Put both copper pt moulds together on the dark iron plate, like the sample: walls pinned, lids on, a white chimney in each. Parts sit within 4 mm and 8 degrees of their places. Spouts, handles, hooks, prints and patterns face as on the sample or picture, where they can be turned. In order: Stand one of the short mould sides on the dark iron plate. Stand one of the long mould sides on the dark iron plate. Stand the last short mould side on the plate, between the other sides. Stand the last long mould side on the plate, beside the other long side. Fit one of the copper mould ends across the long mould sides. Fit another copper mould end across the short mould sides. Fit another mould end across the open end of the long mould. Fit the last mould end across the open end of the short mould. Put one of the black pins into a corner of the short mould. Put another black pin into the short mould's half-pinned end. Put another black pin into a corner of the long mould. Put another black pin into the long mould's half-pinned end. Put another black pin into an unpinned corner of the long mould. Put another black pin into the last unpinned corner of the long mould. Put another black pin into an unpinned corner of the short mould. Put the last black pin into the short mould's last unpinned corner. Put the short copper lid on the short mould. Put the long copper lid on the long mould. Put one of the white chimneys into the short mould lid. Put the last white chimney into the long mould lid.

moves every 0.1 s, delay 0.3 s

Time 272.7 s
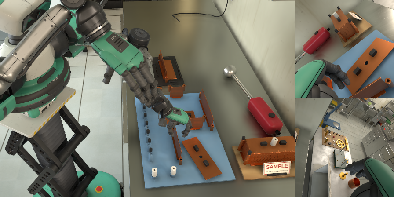C543 R487603371500600501590500457096t515488623i521606624m504606625r487607622l472604602e406604346 L531720437500600499401500488032t515476624i523430626m506430625r490460566l479461560e487663518

L500515500t500497500i500503500m500504500
L500514500t500497500i500504500m500504500
L500510500t500497500i500504500m500504500
L500507500t500496500i500504500m500504500
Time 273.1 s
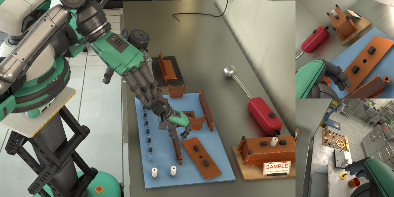C543 R487603371500600500590500457096t515488623i521606624m504606625r487607622l472604602e406604346 L531725437500600499401500488022t515472624i523436625m506434625r490460566l479461560e486665517

Li500504500m500504500
Lt499496500i500504500m500504500
Lt499496500i500504500m500504500
Lt500496500i500505500m500504500
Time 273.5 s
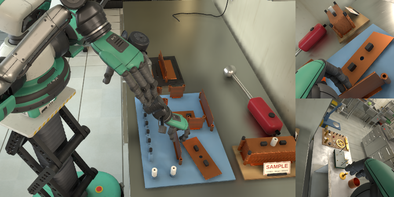C543 R487603371500600501590500457096t515488623i521606624m504606625r487607622l472604602e406604346 L531729437500600499401500488013t516468624i523441625m506440625r490460566l479461560e486666517

Lt500496500i500505500m500505500
Lt500496500i500505500m500505500
Lt500496500i500501500m500504500
L499500500t500497499i499502499m500501499
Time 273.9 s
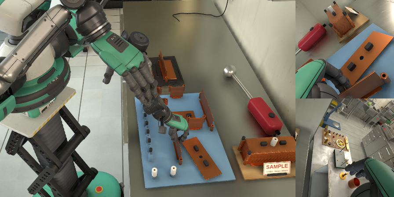C543 R487603371500600501590500457096t515488623i521606624m504606625r487607622l472604602e406604346 L531729437500600499401500488004t515463624i524445626m506444625r490460566l479461560e486666517

Lt501491497i499504498m500502498r500500498l500499498
Lt502487495i498507497m499505497r500500497l501500497
L500498500m499506497l501499497
L500494500t501487495i498508497m499507497r500500497l501499497
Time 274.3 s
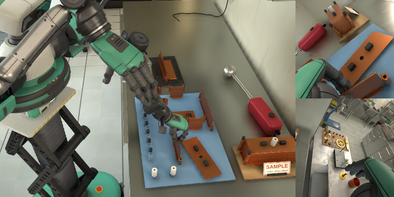C543 R487603371500600501590500457096t515488623i521606624m504606625r487607622l472604602e406604346 L531729437500600499401500488000t515462625i524447626m506447625r490460566l479461560e486666517

L500488500r500500497
L500483502l500500498
L499476508r500500497l500500498
L497470518e499484521
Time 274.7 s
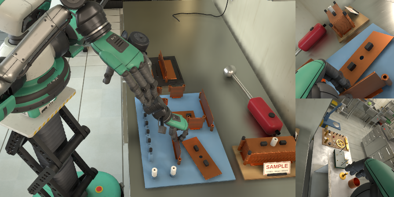C543 R488603371500600501590500457096t515488623i521606624m504606625r487607622l472604602e406604346 L531728437500600500401500488000t515461624i523448625m506447625r490460562l479460556e486666517

L494469533r500499497l500499498e494481535
L492472547500500500500e487480547
L490478557r499499498l500499498e479481553
L490483561500500499500e472479555
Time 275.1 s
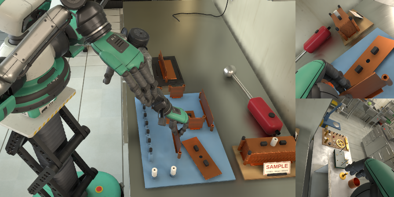C543 R488603371500600501590500457096t515488623i521606624m504606625r487607622l472604602e406603346 L530718442501600499401501488000t515461624i524448625m506447625r490460559l479460554e485660526

L489489563
L489492563r500499499
L489494563501499500500
L489495563
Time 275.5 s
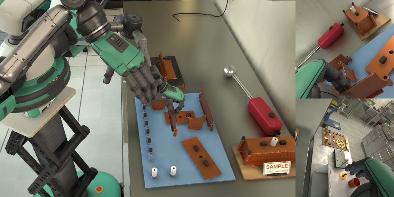C543 R488603371500600501590500457096t515488623i521606624m504606625r487607622l472604602e406604346 L526709466502600499401502488000t515461624i524448625m506447625r490459557l478459552e474652548

L489497563500499499500
L489498563
L489499564
L490499564e446473514
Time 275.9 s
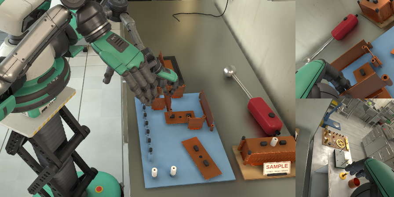C543 R488603371500600501590501457096t515488623i521606624m504606625r487607622l472604602e406604346 L522707492503600500401503488000t515461624i524448625m506447625r490458556l478459552e454640566

L489500563501500499500
L489501563
L489503564501499499500
L490504563
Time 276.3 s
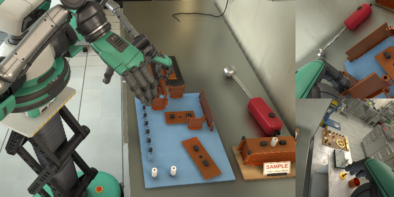C543 R487603371500600501590500457096t515488623i521606624m504606625r487607622l472604602e406604346 L517708519504600500401504487000t515461624i524448625m506447625r490458556l478459551e431627572

L490506562
L490509562500500499500
L490513560
L491517554500499499500
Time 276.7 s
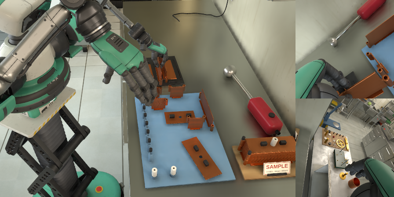C543 R487603371500600501590500457096t515488623i521606624m504606625r487607622l472604602e406604346 L513709545505600501401505487000t515461624i524448625m506447625r490458556l478459551e418618571

L493521542
L495523528
L498520514
L499514504
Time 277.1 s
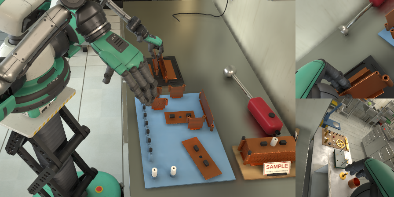C543 R487603371500600501590500457096t515488623i521606624m504606625r487607622l472604602e406604346 L510716570506600500401506486000t515461624i524448625m506447625r490458556l478459551e418615570

L500507499
hold
hold
hold
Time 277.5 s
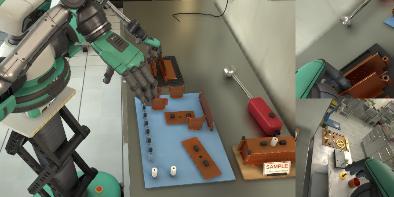C543 R488603371500600500590500457096t515488623i521606624m504606625r487607622l472604602e406604346 L509724575506600500401506486000t515461624i524448625m506447625r490458556l478459551e419621572

hold
hold
L500502500501499499500
L500505500501498499500
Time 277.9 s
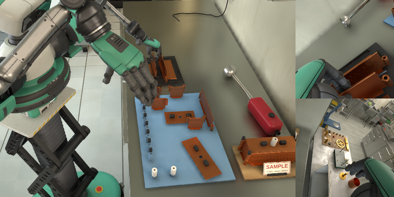C543 R487603371500600501590500457096t515488623i521606624m504606625r487607622l472604602e406604346 L509724575506600500401506486000t515461624i524448625m506447625r490458556l478459551e419621572

L499507500501498499500
L499508500500498499500
L500508499500499499500
L500508499
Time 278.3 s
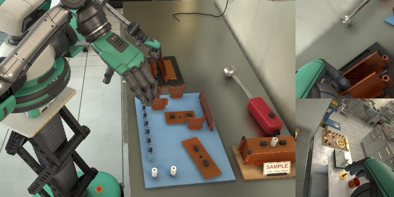C543 R487603371500600501590500457096t515488623i521606624m504606625r487607622l472604602e406604346 L509725575507600501402507484000t515461624i524448625m506447625r490458556l478459551e417625573

L500506500
L500504500
hold
hold
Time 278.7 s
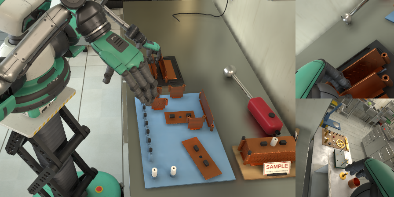C543 R487603371500600500590500457096t515488623i521606624m504606625r487607622l472604602e406604346 L509729575508600502402508483000t515461624i524448625m506447625r490458556l478459551e416629573

L500501500t501490497i499505498m500505497r500499499
Lt500497499i500502499m500502499r500499500
Lt500501500i500499500m500499500r500501500
L500499500t500501500i500499500m500498500r500501500
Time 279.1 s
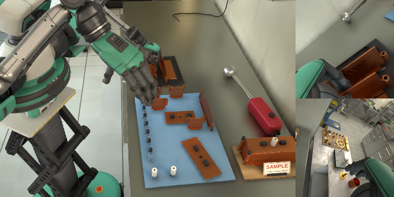C543 R487603371500600501590500457096t515488623i521606624m504606625r487607622l472604602e406604346 L509730575508600502402509483000t515462624i524448625m506447625r490457556l478459551e416630573

L500493500t500502500i500498500m500498500
L500485500t500502500i500497500m500498500
L500475499t500506500i500493500m500493500r500500502l500501501
L501469498t501511500i500487500m500488500r500501504l500501504
L506471491t501512500i500486500m500487500l500501503e501478495
L513477482t500507500r500501506l501502504e505488497
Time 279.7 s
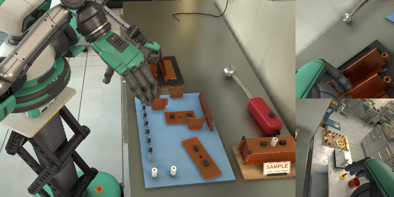C543 R488603371500600500590500457096t515488623i521606624m504606625r487607622l472604602e406604346 L509726575508600502402508483005t514464624i524445625m506444625r490458556l478459551e416625573

L523483469500501501500t500503500l501502503e512499500
L530488459i500499500r500500504l501501503e519510503
L535492452499501501500r500500502
L538494450499501501500r500500502l500500502
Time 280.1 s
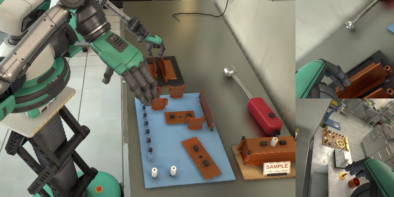C543 R487603371500600500590500457096t515488623i521606624m504606625r487607622l472604602e406604346 L512715570508600502402508483030t515476624i524431625m506431625r490460562l478461556e418619571

L538498449500502502500
L538499448l500500501
L537501448500501501500
L538502449499501501500
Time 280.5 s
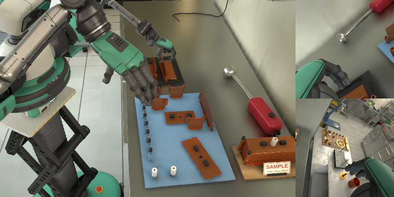C543 R487603371500600500590500457096t515488623i521606624m504606625r487607622l472604602e406604346 L527712550506600501401506485031t515476624i524430625m506430625r490460565l479461559e432626572

L538502449
L537503449500501501500
L537504449500502501500
L537504449
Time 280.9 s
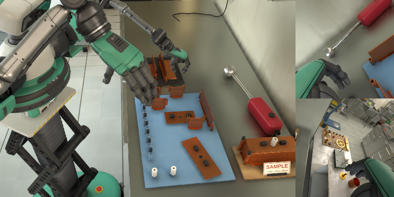C543 R487603371500600500590500457096t515488623i521606624m504606625r487607622l472604602e406604346 L543712528503600500401503487031t515476624i524430625m506430625r490460566l479461559e451638567

L536505450500501500500
L534506453500501500500e538518461
L529509461500501500500
L522509471500501500500
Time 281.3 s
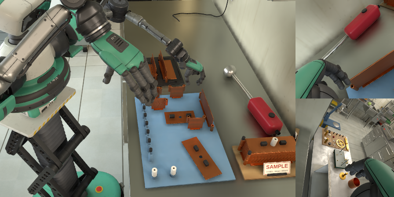C543 R487603371500600500590500457096t515488623i521606624m504606625r487607622l472604602e406604346 L558714506502600500401501488031t515476624i524430625m506430625r490460566l479461559e469649554

L513510483
L506509493
L501506499
hold
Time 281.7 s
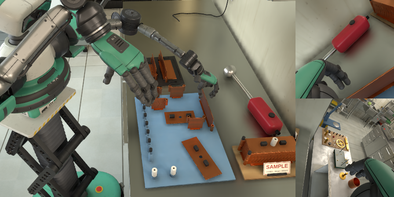C543 R488603371500600501590500457096t515488623i521606624m504606625r487607622l472604602e406604346 L569718491500600500401500490031t515476624i524430625m506430625r490460566l479461559e479654541

hold
hold
L500504500t500497500i500503500m500502500
L499508500t500495500i500505500m500505500
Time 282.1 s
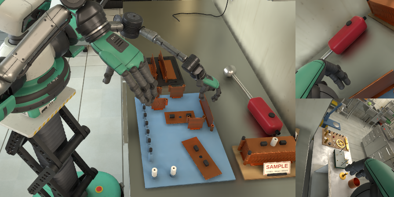C543 R487603371500600500590500457096t515488623i521606624m504606625r487607622l472604602e406604346 L570720490500600499401500490031t515476624i524430625m506430625r490460566l479461559e479655540

L499512500
L500514500499500500500t500496500i500505500m500505500
L500515500t500496500i500505500m500505500
L500514500t500496500i500505500m500505500
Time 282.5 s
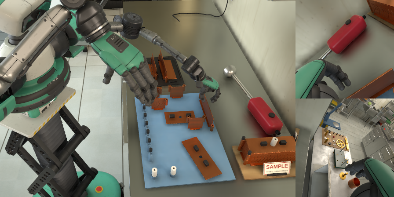C543 R487603371500600501590500457096t515488623i521606624m504606625r487607622l472604602e406604346 L570723490501600500401501490023t515472624i524434625m506434625r490460566l479461559e479656540

L500511500t500496500i500505500m500505500
L500507500t500496500i500505500m500505500
Lt500496500i500505500m500505500
L499500500t500496500i500505500m500505500
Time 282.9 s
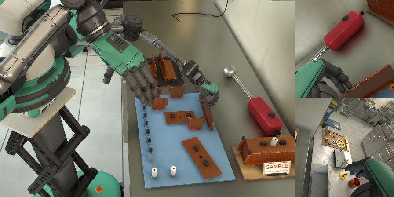C543 R487603371500600500590500457096t515488623i521606624m504606625r487607622l472604602e406604346 L570729490500600499401500490013t515468624i524440625m506440625r490460566l479461559e480658539

Lt500496500i500506500m500505500
Lt500496500i500505500m500505500
Lt500496500m500501500
Lt500494498i499503498m500502498
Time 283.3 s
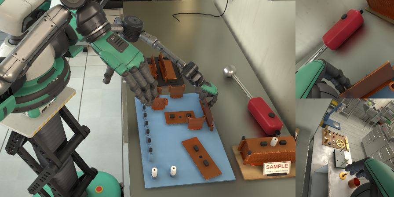C543 R487603371500600501590500457096t515488623i521606624m504606625r487607622l472604602e406604346 L570729490500600499401500490002t515463624i524446626m506446625r490460566l479461559e479658539

L500500500t501488495i498506497m500505497r500500497l501499498
Lt502483493i497509496m499508495
Lm499508496r500500497l501499497
Lr500500497
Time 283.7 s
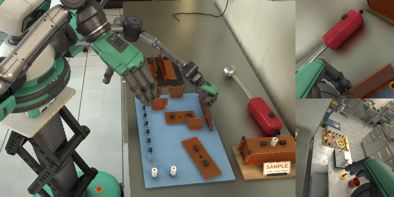C543 R487603371500600501590500457096t515488623i521606624m504606625r487607622l472604602e406604346 L570729490500600499401500490000t515461624i524447626m506447625r490460565l479461559e479658539

L500497500r500500497l500500498
L500494500r500500497l500500498
L500487500
L500480501r500500497l500499498
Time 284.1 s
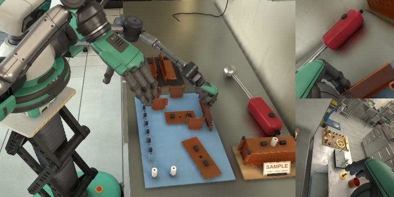C543 R487603371500600501590500457096t515488623i521606624m504606625r487607622l472604602e406604346 L570729490500600499401500490000t515461624i524448625m506448625r490460561l479460556e479658539

L498468504
L496459508r500499498l500499498
L493456518
L490460528
